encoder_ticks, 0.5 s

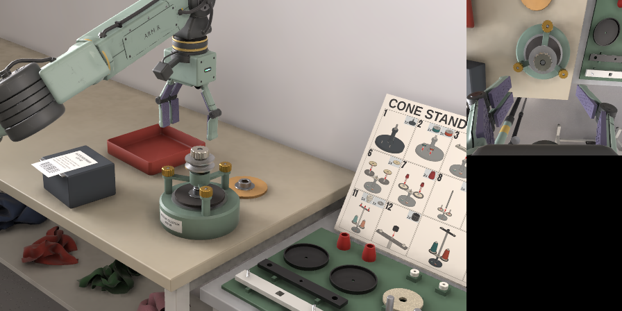R joints 108 111 -67 106 117 -105 2, 498 -323 1014, 0 0 -100, 7 -100 0, 95. Torso joints 592. Base. Camera -433 -1293 1571, 67 62 -42, 69 -73 2
3280,3312,1286,3254,3382,856,2068,95,592,0,0,2048

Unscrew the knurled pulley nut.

3255,3316,1261,3246,3377,876,2802,48,591,0,0,2048
